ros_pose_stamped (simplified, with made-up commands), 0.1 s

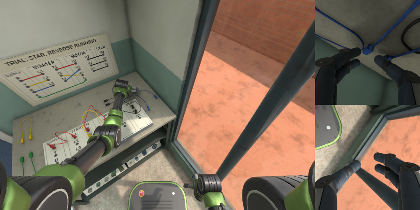R 195 -221 695, 43 -6 -90, 89 -16 43, 24, tips 0 -21 145, 12 20 147, -12 20 146. L 816 188 813, 52 -44 -74, 34 89 -30, 24, tips 0 21 145, 12 -20 147, -12 -20 147. Base. Head 0 53. Camera 107 0 1551, 60 0 -80, 0 -100 0
right_pose: {position: {x: 0.1948, y: -0.2213, z: 0.6948}, orientation: {x: 0.748, y: 0.625, z: 0.147, w: 0.165}}
right_gripper: {position: 0.0236}
right_thumb: {thumb_x: 0.0000, thumb_y: -0.0209, thumb_z: 0.1454}
right_index: {index_x: 0.0115, index_y: 0.0195, index_z: 0.1467}
right_middle: {middle_x: -0.0115, middle_y: 0.0200, middle_z: 0.1465}
left_pose: {position: {x: 0.8164, y: 0.1885, z: 0.8131}, orientation: {x: 0.118, y: 0.924, z: -0.199, w: 0.305}}
left_gripper: {position: 0.0240}
left_thumb: {thumb_x: 0.0000, thumb_y: 0.0210, thumb_z: 0.1453}
left_index: {index_x: 0.0115, index_y: -0.0200, index_z: 0.1468}
left_middle: {middle_x: -0.0115, middle_y: -0.0201, middle_z: 0.1465}
base: {forward: 0.0000, left: 0.0000, turn_left: 0.000}
head: {pan: 0.000, tilt: 0.921}

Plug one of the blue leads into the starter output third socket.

right_pose: {position: {x: 0.1946, y: -0.2211, z: 0.6949}, orientation: {x: 0.749, y: 0.625, z: 0.147, w: 0.164}}
right_gripper: {position: 0.0240}
right_thumb: {thumb_x: 0.0000, thumb_y: -0.0212, thumb_z: 0.1454}
right_index: {index_x: 0.0115, index_y: 0.0198, index_z: 0.1468}
right_middle: {middle_x: -0.0115, middle_y: 0.0205, middle_z: 0.1468}
left_pose: {position: {x: 0.8203, y: 0.1844, z: 0.7991}, orientation: {x: 0.118, y: 0.924, z: -0.200, w: 0.304}}
left_gripper: {position: 0.0244}
left_index: {index_x: 0.0115, index_y: -0.0203, index_z: 0.1467}
left_middle: {middle_x: -0.0115, middle_y: -0.0201, middle_z: 0.1466}
base: {forward: -0.0001, left: 0.0001, turn_left: 0.000}
